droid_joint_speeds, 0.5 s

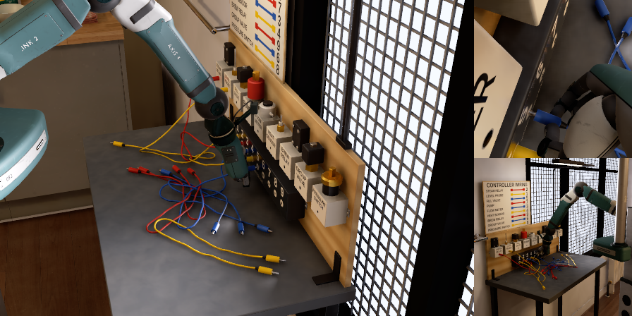R joints -32 52 96 15 118, 564 342 47, 15 72 -68, 22 -69 -69, 0, tips 17 37 104, 18 58 108, 7 45 63. Torso joints 732. Base. Camera 722 -908 808, -12 86 -50, 99 14 0

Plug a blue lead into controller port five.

[0.01, 0.04, -0.13, 0.13, 0.02, 1.00, 0.000, 0.000, 0.000, 0.000, 0.000, 0.000, 0.000, 0.000, 0.000, 0.000, 0.000, 0.000, 0.000]
